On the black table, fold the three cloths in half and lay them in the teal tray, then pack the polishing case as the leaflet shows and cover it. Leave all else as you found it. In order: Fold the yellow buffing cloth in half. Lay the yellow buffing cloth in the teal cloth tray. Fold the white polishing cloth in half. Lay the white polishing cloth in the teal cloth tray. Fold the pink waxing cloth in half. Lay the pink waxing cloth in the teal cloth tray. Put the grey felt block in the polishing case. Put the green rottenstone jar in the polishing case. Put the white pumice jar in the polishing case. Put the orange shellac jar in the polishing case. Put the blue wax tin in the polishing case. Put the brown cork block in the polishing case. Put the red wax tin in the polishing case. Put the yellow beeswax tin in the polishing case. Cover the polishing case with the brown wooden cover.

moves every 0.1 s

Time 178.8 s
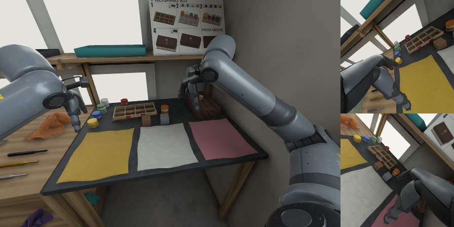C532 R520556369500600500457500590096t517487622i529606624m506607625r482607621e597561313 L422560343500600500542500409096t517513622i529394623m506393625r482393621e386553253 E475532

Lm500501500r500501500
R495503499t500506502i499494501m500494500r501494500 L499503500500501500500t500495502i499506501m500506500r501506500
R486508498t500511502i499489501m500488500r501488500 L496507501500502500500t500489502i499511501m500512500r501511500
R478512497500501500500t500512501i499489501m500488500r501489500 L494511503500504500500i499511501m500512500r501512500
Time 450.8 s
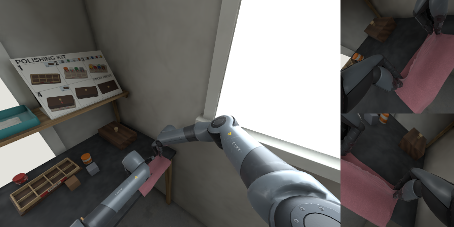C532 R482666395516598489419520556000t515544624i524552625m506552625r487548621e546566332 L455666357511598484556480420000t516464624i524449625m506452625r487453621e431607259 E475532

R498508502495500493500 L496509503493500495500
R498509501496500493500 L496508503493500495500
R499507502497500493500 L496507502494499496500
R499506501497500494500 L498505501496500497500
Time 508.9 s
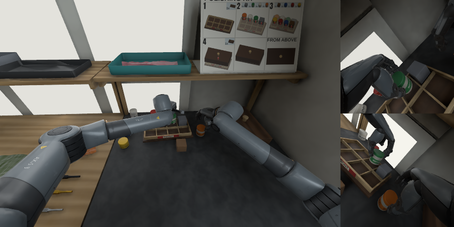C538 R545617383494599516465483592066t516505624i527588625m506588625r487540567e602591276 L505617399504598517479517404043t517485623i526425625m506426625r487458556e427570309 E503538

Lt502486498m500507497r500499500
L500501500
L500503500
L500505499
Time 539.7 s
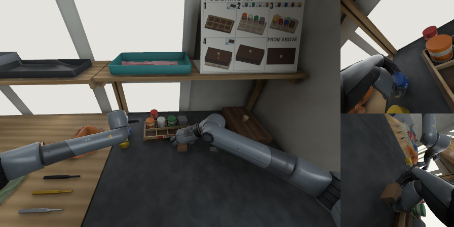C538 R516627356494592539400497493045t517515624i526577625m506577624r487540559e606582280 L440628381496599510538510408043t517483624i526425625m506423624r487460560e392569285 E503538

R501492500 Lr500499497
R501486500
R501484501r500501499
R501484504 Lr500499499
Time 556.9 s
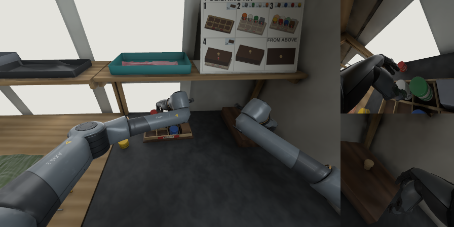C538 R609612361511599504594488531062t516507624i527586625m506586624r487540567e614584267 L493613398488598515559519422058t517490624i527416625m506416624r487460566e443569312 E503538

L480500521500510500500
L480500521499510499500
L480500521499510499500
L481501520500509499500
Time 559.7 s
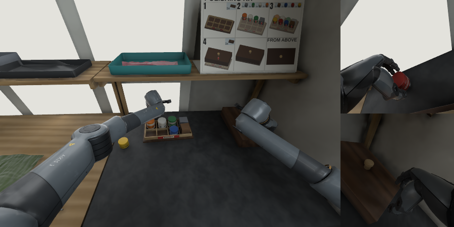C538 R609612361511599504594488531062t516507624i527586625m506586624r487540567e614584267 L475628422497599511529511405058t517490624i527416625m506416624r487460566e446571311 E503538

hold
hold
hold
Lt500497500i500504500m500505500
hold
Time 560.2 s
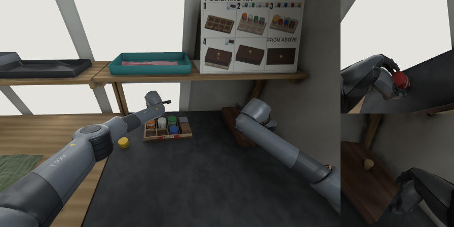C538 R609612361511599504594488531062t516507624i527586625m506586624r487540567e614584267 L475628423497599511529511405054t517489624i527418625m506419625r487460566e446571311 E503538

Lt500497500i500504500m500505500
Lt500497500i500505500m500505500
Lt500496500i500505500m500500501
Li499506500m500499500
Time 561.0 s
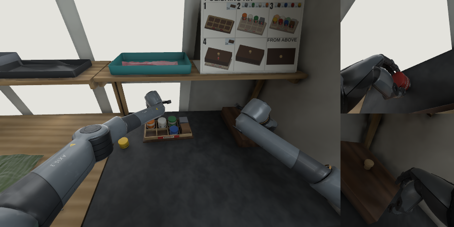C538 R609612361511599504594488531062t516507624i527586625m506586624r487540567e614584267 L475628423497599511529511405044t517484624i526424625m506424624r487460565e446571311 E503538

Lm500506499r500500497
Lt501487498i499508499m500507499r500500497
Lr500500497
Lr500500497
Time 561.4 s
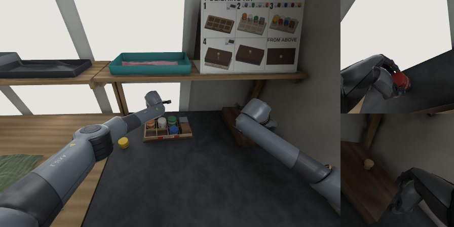C538 R609612361511599504594488531062t516507624i527586625m506586624r487540567e614584267 L475628423497599511529511405042t517484623i526425625m506425625r487460561e446571311 E503538

Lr500500497
L500497499
L500491498501500500500r500499498e490496502
L500487497503500501500e484494502
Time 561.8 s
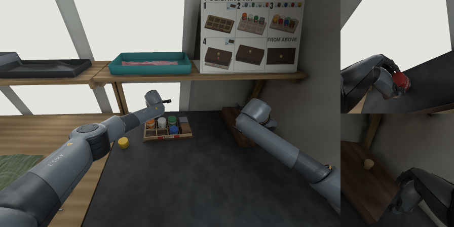C538 R609612361511599504594488531062t516507624i527586625m506586624r487540567e614584267 L475626422497599512529512405042t517484623i526425625m506425625r487459558e444571311 E503538

L501485496504500501500
L502483495504500501500r500499499
L502482494504499502500
L503481493506499502500
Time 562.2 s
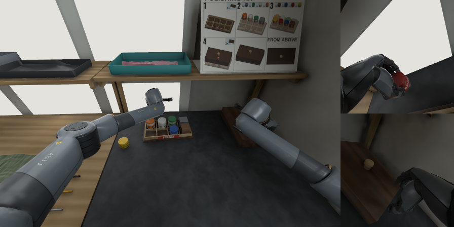C538 R609612361511599504594488531062t516507624i527586625m506586624r487540567e614584267 L476619420494598518530519406042t517484623i526425625m506425625r487458557e437569311 E503538

L503480491508499502500
L503482489507498502500
L504485488505497502500
L506488485503495502500
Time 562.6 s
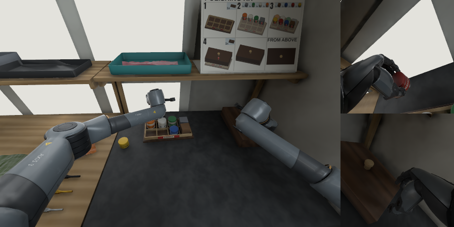C538 R609611361512599504594488531062t516507624i527586625m506586624r487540567e614584267 L477611416491596528532529410042t517484623i526425625m506425625r487458557e431568310 E503538

L507491481502494501500
L509493478501493500500e497498500
L508495477501491500500e499498500
L509497476500490500500
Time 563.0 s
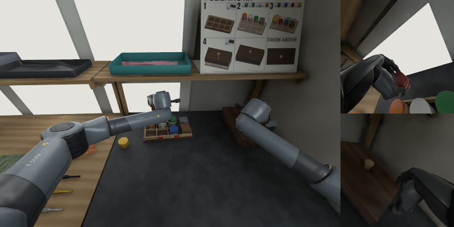C538 R609612361512599504594488531062t516507624i527586625m506586624r487540567e614584267 L481609406487595529543531415042t517484623i526425625m506425625r487458557e429568310 E503538

L510499477498490500500
L510500478497489499500
L510500478497488499500
L509500477496488498500
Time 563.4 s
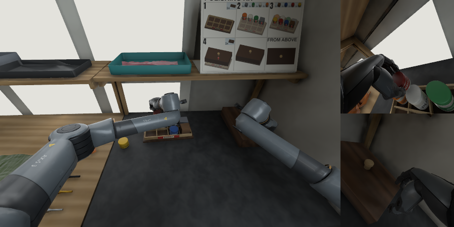C538 R609612361511599504594488531062t516507624i527586625m506586624r487540567e614584267 L485609396484596523557528422042t517484623i526425625m506425625r487458557e432570310 E503538

L509500477496489498500
L509500477496489497500
L509500476496489496500e508502501
L508501477495490496500e507503500
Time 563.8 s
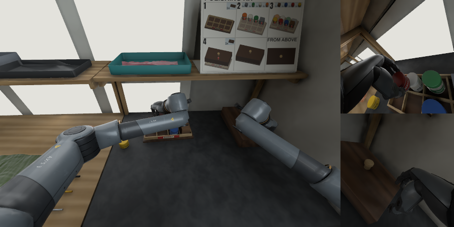C538 R609612361511599504594488531062t516507624i527586625m506586624r487540567e614584267 L488609386487598515570520431042t517484623i526425625m506425625r487458557e436572310 E503538

L507502480495491497500e507505499
L506504484496493497500
L503505490497495497500
L501508495498496498500
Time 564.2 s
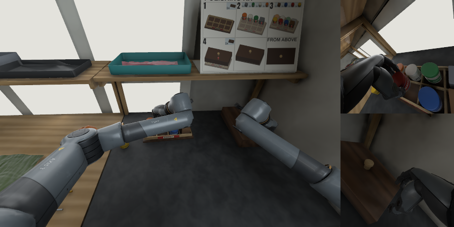C538 R609612361511599504594488531062t516507624i527586625m506586624r487540567e614584267 L490611380490599509577513438042t517484623i526425625m506425625r487458557e438574310 E503538

L500512497498497498500
L500516498
L500517499499499499500
L500513499
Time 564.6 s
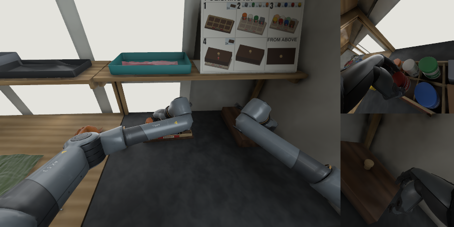C538 R609611361511599504594488531062t516507624i527586625m506586624r487540567e614584267 L490618379491599506579511439042t517484623i526425625m506425625r487458557e439577309 E503538

L500506500
hold
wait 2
L500500500
L500503499
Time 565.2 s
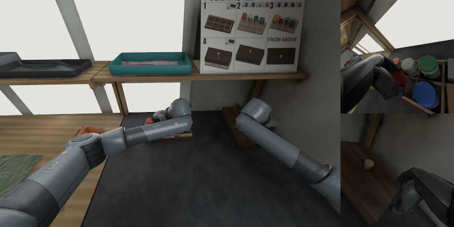C538 R609611361511599504594488531062t516507624i527586625m506586624r487540567e614584267 L490619379492599506579511439042t517484623i526425625m506425625r487458557e439578309 E503538

L500505499
L500505499m500507498r500499499
L500505500
L500506500
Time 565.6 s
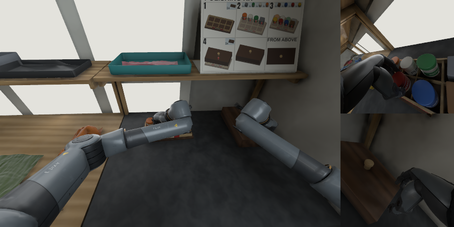C538 R609611361511599504594488531062t516507624i527586625m506586624r487540567e614584267 L491621379492599506579511439042t517484623i526425625m506425625r486457556e440579308 E503538

L500506500
L500505499
L500505499
L500505500
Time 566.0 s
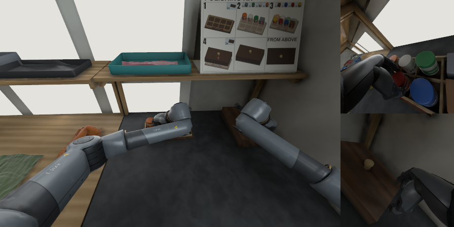C538 R609611361511599504594488531062t516507624i527586625m506586624r487540567e614584267 L490623379492599506579511439042t517484623i526425625m506425625r486457556e440580308 E503538

L500505500
L500505500
L500504500
hold
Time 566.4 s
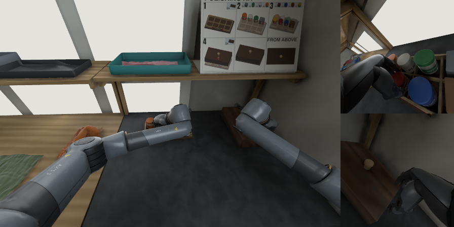C538 R609611361511599504594488531062t516507624i527586625m506586624r487540567e614584267 L491625379492599507579511439042t517484623i526425625m506426624r486457556e440581308 E503538

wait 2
L500502500t501493499i500504499m500503499
Lt500499500i500500501m500500501
Lt500501500i500499500m500499500
Lt500501500i500498500m500498500
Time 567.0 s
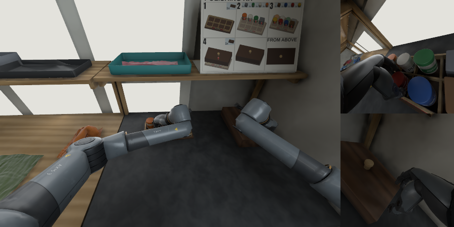C538 R609611361511599504594488531062t516507624i527586625m506586624r487540567e614584267 L491626379492599506579511439045t516485623i526424625m506424625r486457556e440581307 E503538

Lt500502500i500498499m500498499
Lt500503500i500497500m500497500
Lt500508500i501493500m500493500r500501504
Lt500509500r500503506
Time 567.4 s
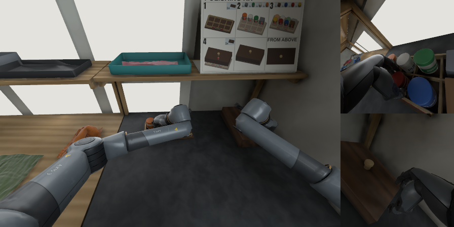C538 R609611361511599504594488531062t516507624i527586625m506586624r487540567e614584267 L491626379492599506579511439053t517488623i527418625m506419624r487458558e440581307 E503538

Lt500509500r500503507
Lt499508500m500498500r500501506
hold
Lr500499502
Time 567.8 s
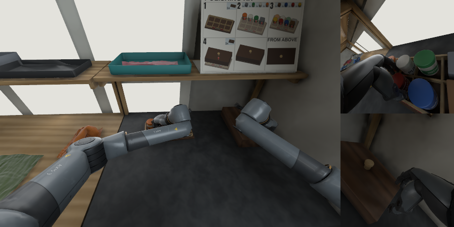C538 R609611361512599504594488531062t516507624i527586625m506586624r487540567e614584267 L490626379492599506579511439060t517493624i527416625m506416624r487460565e440581307 E503538

Lr500500501
Lr500500501
L500496499
L500488499e497493503
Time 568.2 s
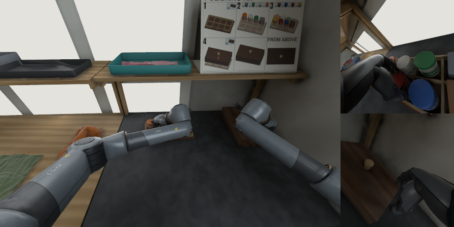C538 R609612361511599504594488531062t516507624i527586625m506586624r487540567e614584267 L491625379492599506579510439063t517495624i527416625m506416624r487460566e440581307 E503538

L500481500t499502499
L500479500t500497500
L499483500t500495500
L498488500
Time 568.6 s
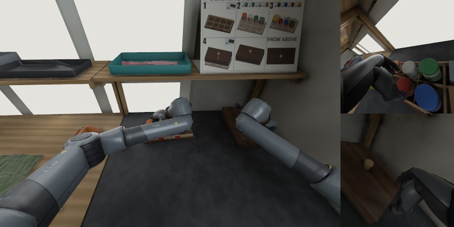C538 R609611361511599504594488531062t516507624i527586625m506586624r487540567e614584267 L490617379492599506579511439061t517493623i527416625m506416624r487460566e439577309 E503538

L495493499500501500500
L490496496500502500500
L483497493501504500500
L476497491501505500500
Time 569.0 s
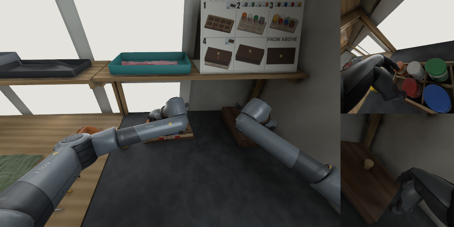C538 R609611361511599504594488531062t516507624i527586625m506586624r487540567e614583267 L485615377492599508576511436059t517492623i527416625m506416624r487460566e433577308 E503538

L472498489500506500500
L469499488500507501500e462498487
L468499488500507501500e461496485
L468499488500507500500e462496483
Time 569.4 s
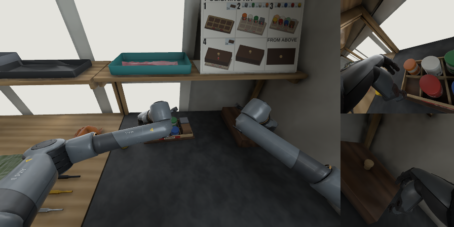C538 R609612361511599504594488531062t516507624i527586625m506586624r487540567e614583267 L472615372492599509569512429059t517492623i527416625m506416624r487460566e417577302 E503538

L470500488500506500500
L473501489500505500500
L475502490499504500500
L476503490499504500500
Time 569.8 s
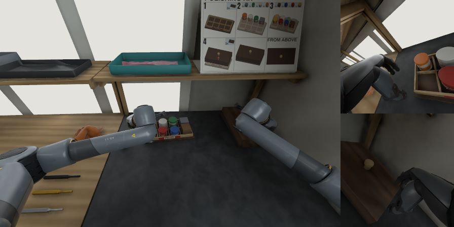C538 R609611361511599504594488531062t516507624i527586625m506586624r487540567e614584267 L460615367493599509563512424059t517492623i527416625m506416624r487460566e404576295 E503538

L477504491499504500500
L477505491500503500500
L478505491500503500500e480491483
L479505491499503500500
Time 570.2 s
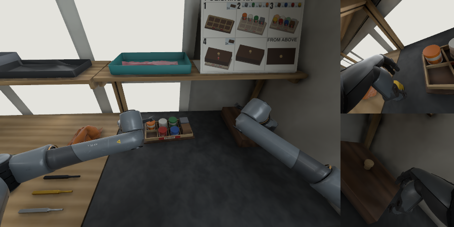C538 R609611361511599504594488531062t516507624i527586625m506586624r487540567e614584267 L451617363493599509559511420059t517492623i527416625m506416624r487460566e395574287 E503538

L481505492499503500500
L482506493
L484506494500502500500
L485505494500502499500
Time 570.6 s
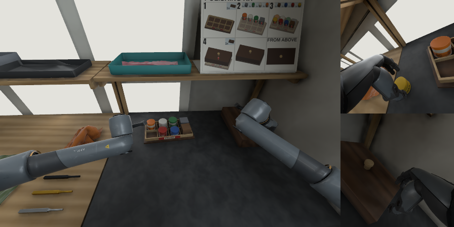C538 R609612361511599504594488531062t516507624i527586625m506586624r487540567e614584267 L443620360494599509557511418059t517492623i527416625m506416624r487460566e388571280 E503538

L490504495
L495502498
hold
hold
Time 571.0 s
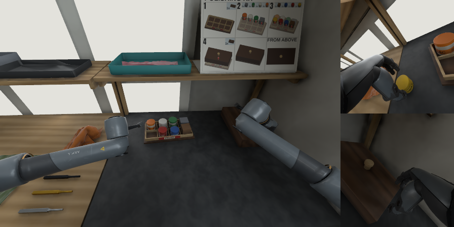C538 R609612361511599504594488531062t516507624i527586625m506586624r487540567e614584267 L441621360495599509556510418059t517492623i527416625m506416624r487460566e386570277 E503538

hold
L499502501498500499500
L498505502496500498500
L498507502496500498500
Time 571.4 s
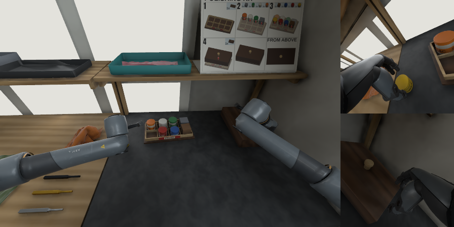C538 R609612361511599504594488531062t516507624i527586625m506586624r487540567e614584267 L441622360497600505556506418059t517492623i527416625m506416624r487460566e386570277 E503538

L499508501497500498500
L499509500498500499500
L499509500
L500508500499500500500
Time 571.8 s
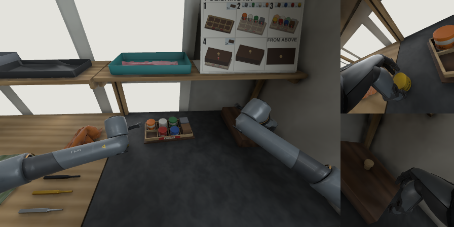C538 R609612361511599504594488531062t516507624i527586625m506586624r487540567e614584267 L440626360498600503556503417059t517492623i527416625m506416624r487460566e387571277 E503538

L500507500
L500504500
hold
hold
Lt500495500i500505500m500505500
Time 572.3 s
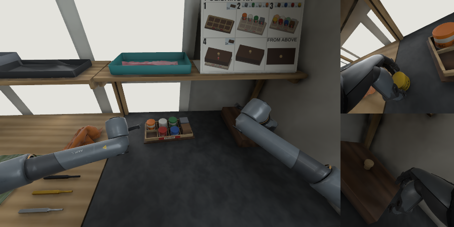C538 R609612361511599504594488531062t516507624i527586625m506586624r487540567e614584267 L440627360498600502556503418059t517491623i527416625m506416624r487460566e387572278 E503538

hold
Lt500495500i500505500m500505500
Lt500496500i500505500m500505500
Lt500496500i500505500m500505500
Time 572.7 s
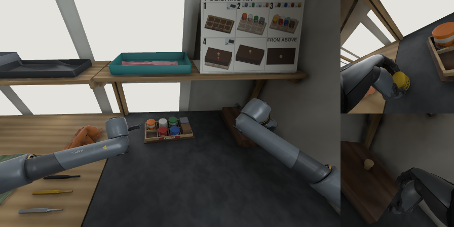C538 R609612361511599504594488531062t516507624i527586625m506586624r487540567e614584267 L440627360498600502556503418047t517486623i526422625m506423624r487460566e387572278 E503538

Lt500496500i500501500m500505500
Lt501500500m500500501
Lt500495500i500503500m500501500r500500499
Lt501490499i500506499m500504499r500500497
Lt500486498i499507499m500506498
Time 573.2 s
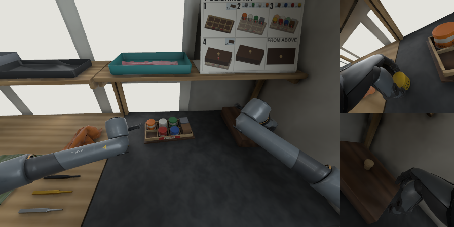C538 R609612361511599504594488531062t516507624i527586625m506586624r487540567e614584267 L440627360498600502556503418044t517484624i526424625m506424625r487460565e387572278 E503538

Lr500500497
Lt501486498i499508499m500507498r500500497
Lr500500497
Lr500500497
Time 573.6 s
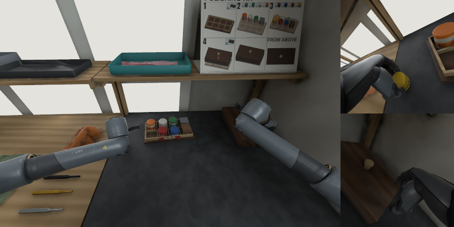C538 R609612361511599504594488531062t516507624i527586625m506586624r487540567e614584267 L440627360498600502556503418043t516484623i526424625m506424624r487460561e387572278 E503538

Lr500500497
L500497500
L501491500r500499498
L502486500
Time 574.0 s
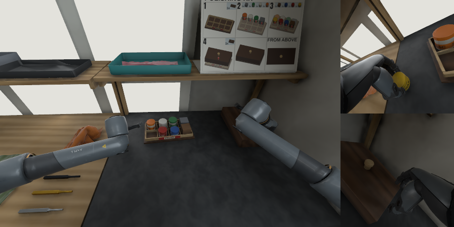C538 R609612361512599504594488531062t516507624i527586625m506586624r487540567e614584267 L441625360498600502557503418043t516484624i526424625m506425624r487459558e387572278 E503538

L502485501500499500500
L505486502500498500500r500499499e502495506
L508488504500497500500
L513490506500496500500
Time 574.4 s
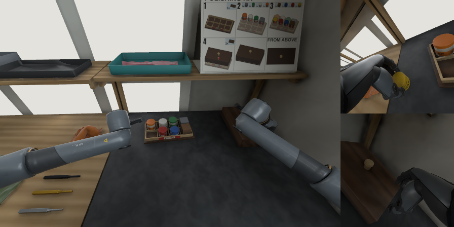C538 R609611361512599504594488531062t516507624i527586625m506586624r487540567e614584267 L443620361498600502559503420043t516484624i526424625m506425624r487458557e388570280 E503538

L517490508500495500500
L520491509500494500500
L522494510500494500500
L522497510500494500500
